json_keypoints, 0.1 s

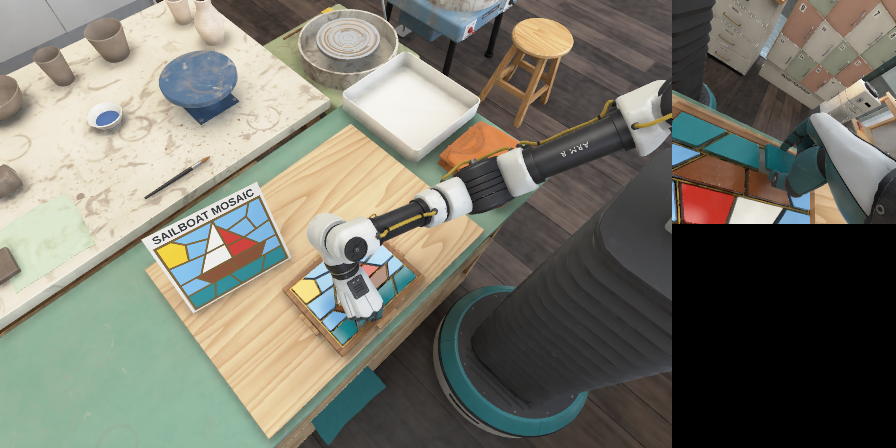R 480 -374 64, 0 2 -100, 16 99 2, 19, tips 15 22 124, 15 68 125, 7 45 63, -10 43 56, -22 42 51. Base. Camera 701 -212 924, -32 -37 -87, -74 68 -1
{"arm": {"points": [480.8, -376.8, 184.2, 477.2, -393.3, 63.8, 483.6, -354.5, 64.7], "thumb": [15.3, 21.9, 124.5], "index": [14.6, 67.6, 125.4], "middle": [6.9, 44.8, 62.6], "ring": [-9.9, 43.3, 55.7], "little": [-22.0, 41.9, 51.0]}, "base": [0.0, 0.0, 0.000]}

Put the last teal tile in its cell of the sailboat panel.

{"arm": {"points": [482.1, -375.2, 176.2, 480.6, -384.3, 56.0, 484.7, -360.6, 56.5], "thumb": [16.2, 37.4, 121.3], "index": [16.7, 52.7, 121.5], "middle": [6.9, 44.9, 62.6], "ring": [-9.9, 43.5, 55.5], "little": [-21.7, 41.9, 51.2]}, "base": [-0.2, 0.0, 0.000]}
